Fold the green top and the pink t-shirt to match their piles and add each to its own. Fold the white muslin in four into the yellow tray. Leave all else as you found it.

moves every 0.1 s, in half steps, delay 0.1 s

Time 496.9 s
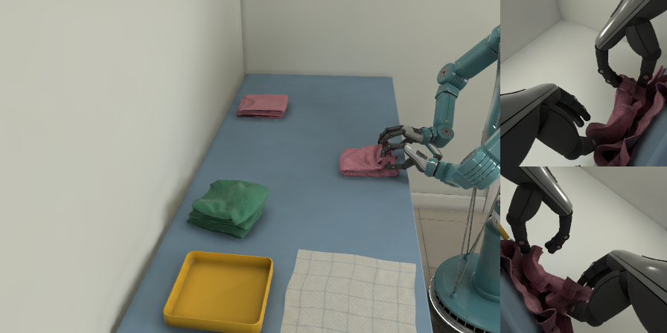C531 R612729652411546499456413477031t515524624i521570625m504569625e690694718 L607729624418546533534587463031t515476624i521430625m504431625e645688539

R507498498 L508498499t500499500i500501500m500501500
R508498499i500499500 L507496501
R507498498 L506498499
hold
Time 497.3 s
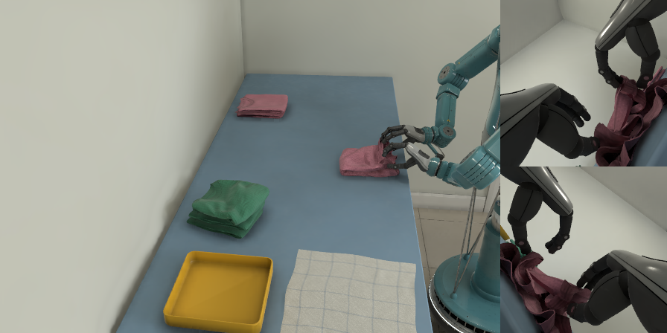C531 R613729651411546499455413477029t515525624i521569625m504569625e690694718 L608729624418546533534587463029t515475624i521431625m504432625e645688539

hold
R500500500
hold
R502500501 L501500498
R507500501500500497500 L508498496498500499500
R517498501499500494500 L515498494498500496500
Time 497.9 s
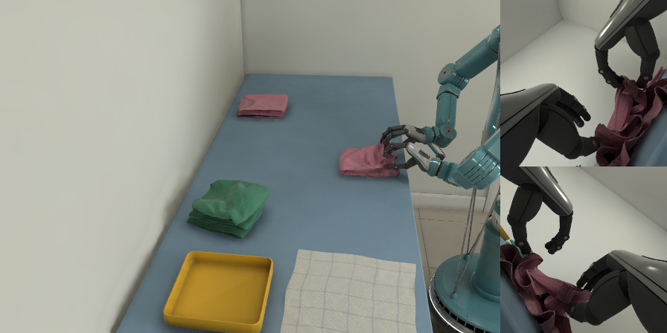C531 R614729651411547499455414478029t515525624i521569625m504569625e691694719 L609729624418547533534586463029t515475624i521431625m504432625e645687539

R524498502498500493500 L522500492498500493500
R527498501498500490500 L524498489499500489500
R520496501498500483500e505488517 L519496489497500482500
R511490499496500476500e498484519 L511490496496500476500
